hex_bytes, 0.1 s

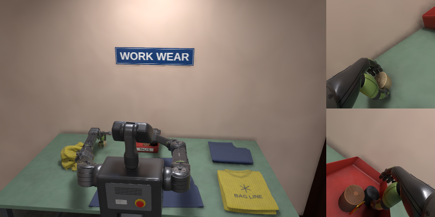R -73 923 1656, -1 87 50, -1 -50 87, 69, tips 15 4 124, 21 87 126, 4 88 126, -12 87 122, -28 90 109. L -472 964 1656, 1 98 22, 4 21 -98, 54, tips 15 -12 124, 21 -81 125, 4 -81 125, -12 -81 122, -27 -80 109. Base. Camera 994, 0 37 93, 100 0 0

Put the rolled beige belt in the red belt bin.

77E80472C84C8078164EA8008008008008008008008008008008008008008008008008008008008008009F580D76B7E78008587F380082B7F5800800800800800800800800800
